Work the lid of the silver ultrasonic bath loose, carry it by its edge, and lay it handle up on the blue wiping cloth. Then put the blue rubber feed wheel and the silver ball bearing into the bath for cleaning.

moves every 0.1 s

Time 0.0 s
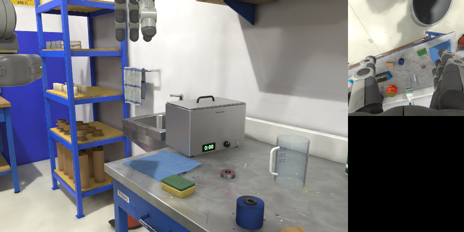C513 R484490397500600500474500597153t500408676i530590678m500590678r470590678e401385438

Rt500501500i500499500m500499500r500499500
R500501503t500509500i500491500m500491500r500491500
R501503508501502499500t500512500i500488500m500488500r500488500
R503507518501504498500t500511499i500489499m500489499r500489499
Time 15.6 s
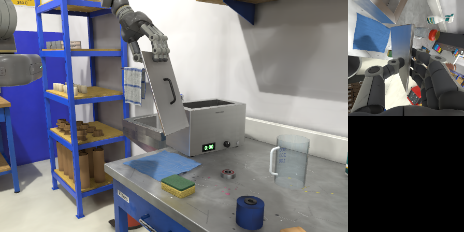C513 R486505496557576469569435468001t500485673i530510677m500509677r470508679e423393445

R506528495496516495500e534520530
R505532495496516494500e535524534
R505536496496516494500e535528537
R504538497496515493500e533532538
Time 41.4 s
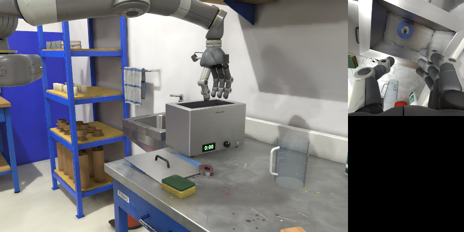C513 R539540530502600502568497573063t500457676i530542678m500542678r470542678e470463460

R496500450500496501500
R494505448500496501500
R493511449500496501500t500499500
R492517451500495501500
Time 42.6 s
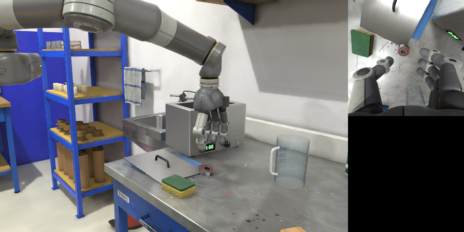C513 R528574474501600502551498586065t500455676i530543678m500543678r470543678e458477408

R497537488e494526492
R498527494500499499500e498518498
R499516497500499500500
R500506500
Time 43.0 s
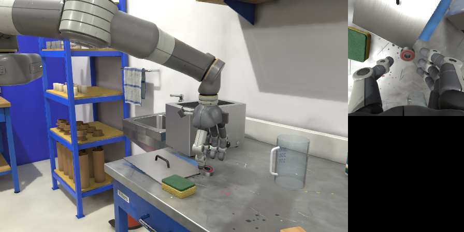C513 R527583472501600503550497587065t500455676i530543678m500543678r470543678e457485406

hold
hold
hold
hold
R500501503500501500500
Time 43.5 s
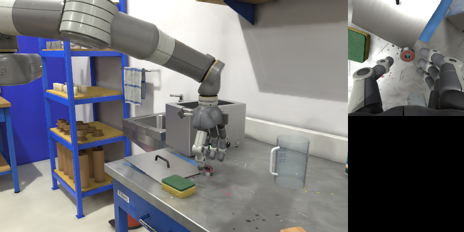C513 R527584472501600503550497587065t500455676i530543678m500543678r470543678e457485406

R499502505500503500500
R499506504500506500500
R500509503500507500500
R500510502500507500500
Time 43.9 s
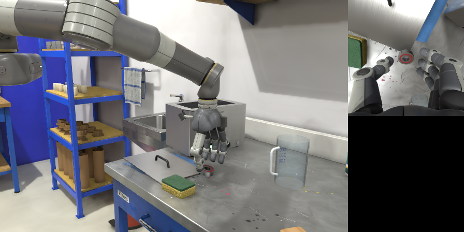C513 R527587474501600502557497582065t500455676i530543678m500543678r470543678e458486408

R499510501500506500500
R499509500500505500500
R500508500500503499500t500505500i500496500m500496500r500496500
R500507500t500512500i500488500m500488500r500488500
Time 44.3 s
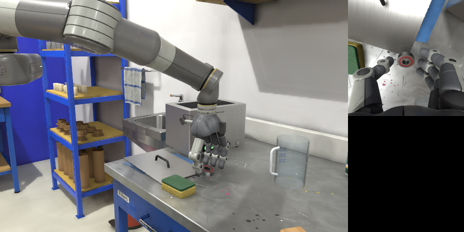C513 R527591474502600502562497578062t500457676i530541678m500541678r470541678e458487409

R500506500500501500500t500512500i500488500m500488500r500488500
Rt500513500i500487500m500488500r500488500
Rt500504499i500498499m500498499r500498499
Rt500510497i500497499m500495499r500497499
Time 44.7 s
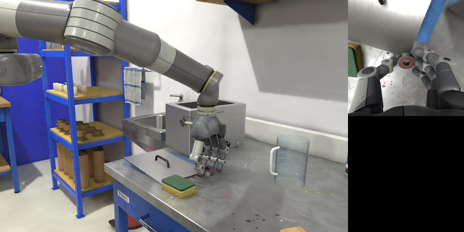C513 R527592474502600502563497578045t500466676i530530678m500534678r470530678e458488409

Rt500516494i500494498m500490497r500494498
Rt500519494i500492498m500487497r500492498
Rt500516495m500485496
Rt500516495i500494498m500480495r500494498
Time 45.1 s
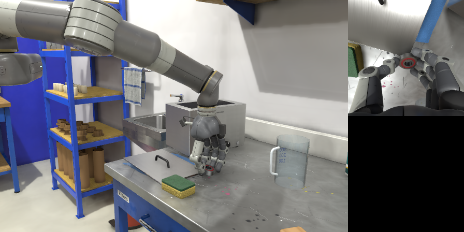C513 R527592474502600502563497578042t500472674i530522676m500537679r470523676e458488409

Ri500495499m500477495r500495499
Rt500514496
R500499500m500476494
R500495500
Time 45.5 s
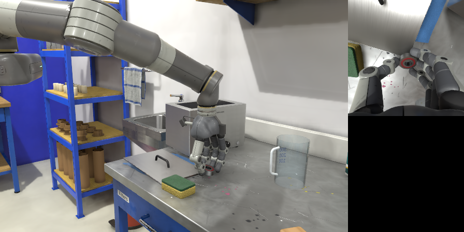C513 R527592474502600502563497578042t500472675i530518675m500537679r470520675e458488409

R500490500t500513497i500501501m500481496r500500501
R500483500t500512497i500502501m500482496e499493496
R500478501t500511497m500483496r500501501
R503469506t500509497i500502500m500484496r500501500
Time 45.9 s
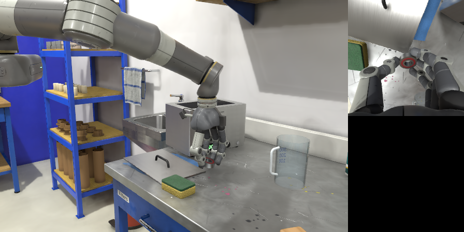C513 R527586474502600502563497578042t500472675i530520676m500537679r470520676e458485408

R507460511t500507498i500502501m500484497r500502500
R511457519500501500500i500502501m500485497
R515457524t500506499i500502501m500484497e511480521
R519461530500501500500t500506499m500482496
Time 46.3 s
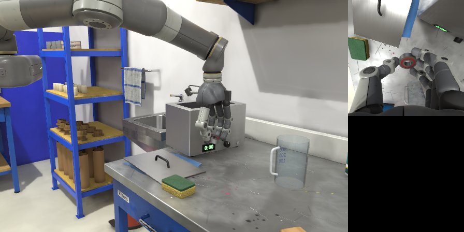C513 R533565483502600502564497577042t500471676i530522677m500536679r470522676e461474413

R522464534
R523467536500501500500
R523471538501502499500t500507498i500501500m500487497r500501501
R522473539
